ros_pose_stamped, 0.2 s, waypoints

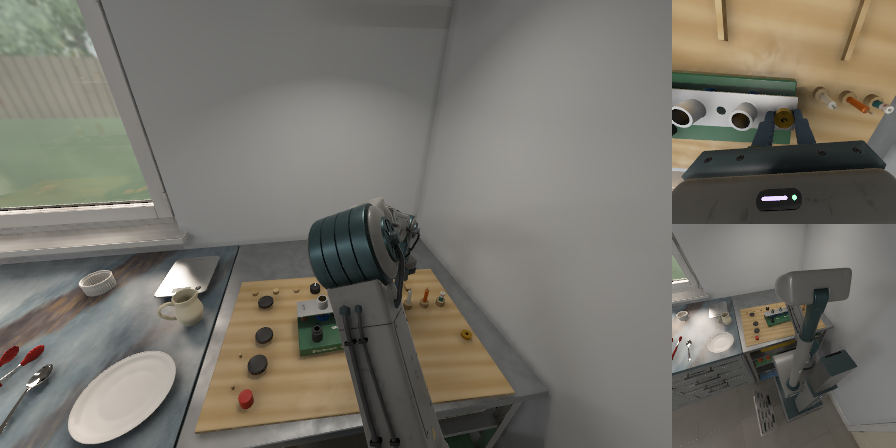R 544 -105 1002, 1 0 -100, 20 -98 0, 27. Base. Camera 14 137 1538, 87 -13 -48, -14 -99 0
pose: {position: {x: 0.5443, y: -0.1047, z: 1.0016}, orientation: {x: 0.995, y: 0.099, z: 0.003, w: 0.001}}
gripper: {position: 0.0269}
base: {forward: 0.0000, left: 0.0000, turn_left: 0.000}

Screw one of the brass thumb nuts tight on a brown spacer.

pose: {position: {x: 0.5432, y: -0.1064, z: 1.0015}, orientation: {x: 0.984, y: -0.180, z: 0.003, w: 0.002}}
gripper: {position: 0.0182}
